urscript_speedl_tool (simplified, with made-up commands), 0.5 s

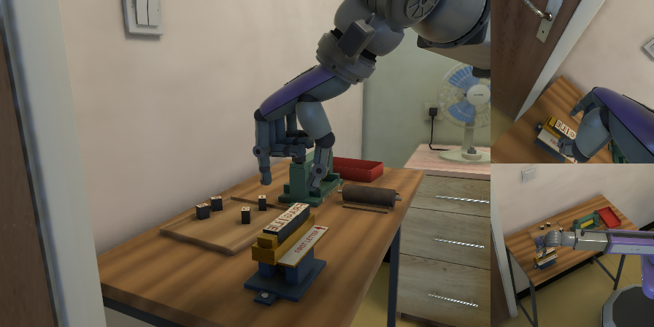R 45 128 448, 0 100 0, -86 0 51, 24, tips 15 18 122, 16 77 123, 6 36 86, -9 32 78, -19 32 70. Base. Camera 285, -1 24 97, 100 4 0

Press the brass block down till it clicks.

speedl(in_tool([-0.135, 0.010, -0.074, 0.00, 0.00, 0.00]), a=5)
rq_move(189)
set_thumb([0.000, 0.000, 0.000])
set_index([0.000, 0.000, 0.000])
set_middle([0.000, 0.000, 0.000])
set_ring([0.000, 0.000, 0.000])
set_little([0.000, 0.000, 0.000])
set_base([0.000, 0.000, 0.000])
